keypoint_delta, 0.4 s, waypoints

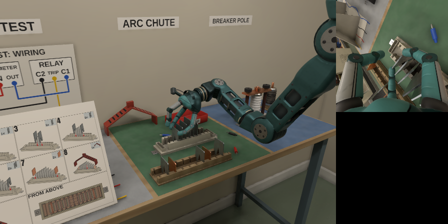R 17 411 851, -58 74 -33, 65 67 36, 50, tips 0 -28 150, 32 18 152, -31 18 152. Base. Camera 1361, 0 38 93, 100 1 0

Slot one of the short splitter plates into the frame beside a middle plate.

R500499500491491495509510505t500488502i503502500m496502500 B500500500
